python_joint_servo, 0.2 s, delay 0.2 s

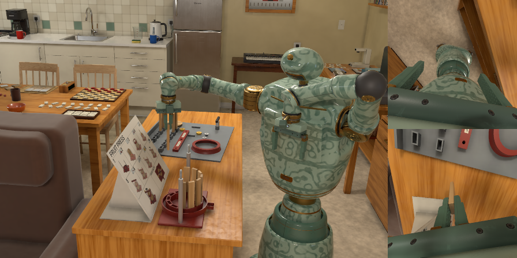R joints 101 96 -77 109 -131 125 90, 371 -519 184, 1 -1 -100, -86 51 -1, 9. L joints 147 24 -105 136 148 -79 121, 288 72 226, 0 0 -100, 0 -100 0, 110. Torso joints 249. Base. Camera 1534 828 832, -66 -67 -35, -72 70 2
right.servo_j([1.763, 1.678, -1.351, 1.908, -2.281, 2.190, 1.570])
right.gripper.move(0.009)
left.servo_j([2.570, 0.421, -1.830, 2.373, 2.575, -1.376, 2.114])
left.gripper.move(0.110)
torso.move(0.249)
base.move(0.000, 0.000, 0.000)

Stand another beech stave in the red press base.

right.servo_j([1.820, 1.377, -1.404, 1.906, -2.268, 2.191, 1.679])
right.gripper.move(0.000)
left.servo_j([2.570, 0.422, -1.830, 2.373, 2.576, -1.376, 2.113])
